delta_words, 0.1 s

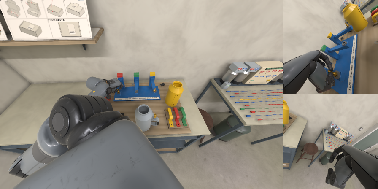R 637 377 -32, 0 100 0, 48 0 88, 7, tips 17 30 107, 25 63 109, 6 44 75, -13 40 66. L -179 536 497, -5 96 27, -66 17 -73, 0, tips 17 -35 107, 24 -53 109, 6 -44 65, -13 -42 58. Base. Head 53 50. Camera 712, 0 76 64, 100 0 0

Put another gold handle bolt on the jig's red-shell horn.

R right 0 close 1t501499500i500501500m500500500r500500500 L down 2 tipaway 0 open 1t500497499i500503498m500499499r500499499
